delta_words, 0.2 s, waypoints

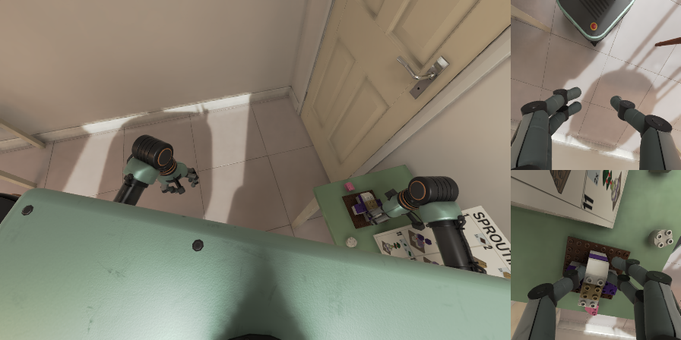R 428 693 166, 0 100 0, -87 0 -50, 30, tips 0 -22 146, 12 31 147, -12 20 147. L -254 664 257, 0 100 0, -86 0 -52, 42, tips 0 30 146, 12 -29 147, -12 -28 146. Base. Camera 1501, 0 90 43, 100 0 0

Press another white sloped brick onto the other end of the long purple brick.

R down 1 tipaway 0 open 1t500499500i500502500m500501500 L right 0 tipaway 0t500499500i500500500m500500500 B500500500
